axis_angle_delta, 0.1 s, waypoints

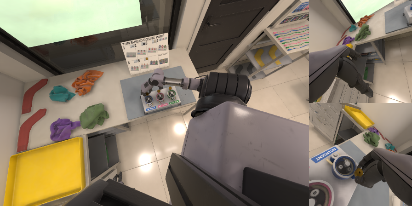R 352 -363 914, -1 0 -100, 72 69 -1, 19, tips 14 29 124, 22 65 125, 5 62 125, -12 41 57, -27 39 52. L 250 240 1022, 0 0 -100, -94 34 0, 96, tips 15 12 123, 26 -105 124, 5 -106 125, -16 -106 122, -40 -102 103. Base. Camera 177 -49 1732, 10 -30 -95, -94 -33 0

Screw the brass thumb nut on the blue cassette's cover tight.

right position: 0.0 0.1 0.0; rotation: 0.00 -0.01 -1.00 29.5; gripper: 0.5; thumb: 0.3 1.0 -0.3; index: -0.1 -0.7 -0.2; middle: 0.0 -0.5 -0.2; ring: 0.0 0.0 0.0; little: 0.0 0.0 0.1
left position: 0.0 0.0 0.1; rotation: 0.79 -0.58 0.18 0.1
base: 0.0 0.0 0.0
